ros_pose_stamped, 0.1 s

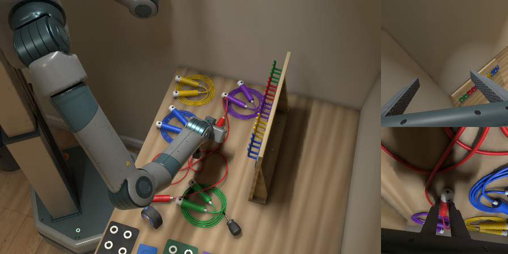R 555 -217 23, 46 44 -77, -69 72 0, 22. L 565 -56 641, 64 -71 -29, -75 -51 -41, 128. Camera 181 -1086 1426, 17 53 -83, 95 -31 -1
right_pose: {position: {x: 0.5551, y: -0.2174, z: 0.0229}, orientation: {x: -0.352, y: 0.873, z: 0.129, w: 0.314}}
right_gripper: {position: 0.0223}
left_pose: {position: {x: 0.5645, y: -0.0556, z: 0.6408}, orientation: {x: 0.645, y: -0.481, z: 0.583, w: 0.113}}
left_gripper: {position: 0.1280}

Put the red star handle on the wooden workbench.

right_pose: {position: {x: 0.5551, y: -0.2180, z: 0.0227}, orientation: {x: -0.352, y: 0.873, z: 0.128, w: 0.313}}
right_gripper: {position: 0.0363}
left_pose: {position: {x: 0.5644, y: -0.0557, z: 0.6409}, orientation: {x: 0.644, y: -0.481, z: 0.584, w: 0.113}}
